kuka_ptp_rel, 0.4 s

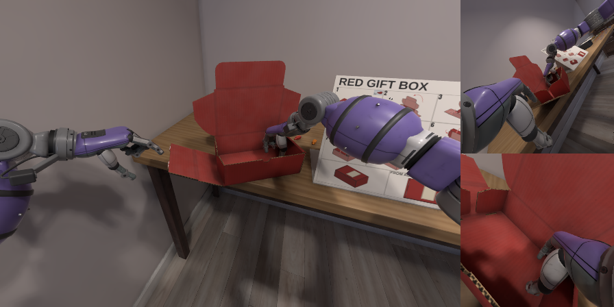R joints 119 28 -78 67 78 -58 5, 704 -89 17, 0 0 -100, 83 55 0, 34, tips 15 13 124, 14 81 125, 6 43 74, -10 40 66. L joints 57 47 11 109 92 -74 -32, 532 257 87, 32 -38 -86, -55 67 -50, 52, tips 15 0 125, 15 -91 126, 6 -44 74, -10 -40 66. Torso joints 269. Base. Head 6 34. Camera 213 9 349, 82 8 -56, 10 -100 0

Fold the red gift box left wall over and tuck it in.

R: PTP_REL {A1 0.01, A2 0.01, A3 -0.01, A4 0.06, A5 -0.02, A6 -0.01, A7 0.05}
R: GRIP(35.5)
R: SET_index({index_x 1.1, index_y -1.2, index_z 0.1})
L: PTP_REL {A1 -2.94, A2 -1.92, A3 -0.34, A4 -0.03, A5 -1.36, A6 1.94, A7 -2.55}
L: GRIP(50.3)
L: SET_thumb({thumb_x 0.0, thumb_y -2.2, thumb_z -0.1})
L: SET_index({index_x 0.0, index_y -0.7, index_z 0.1})
L: SET_middle({middle_x 0.0, middle_y 0.2, middle_z 0.3})
